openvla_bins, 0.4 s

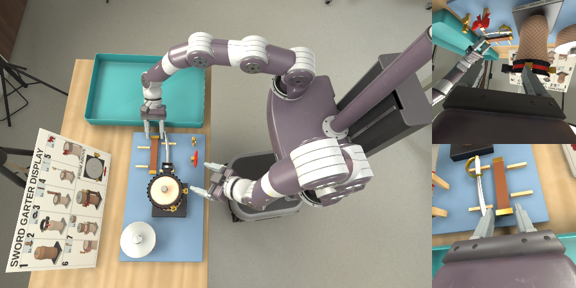R -248 -37 1178, -3 92 40, -100 -1 -6, 46. L -46 110 943, -72 -14 68, -48 81 -34, 80. Base. Camera 1942, 6 -34 -94

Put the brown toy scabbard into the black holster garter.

128 127 129 128 128 128 125 117 95 176 133 105 78 218 128 128 128
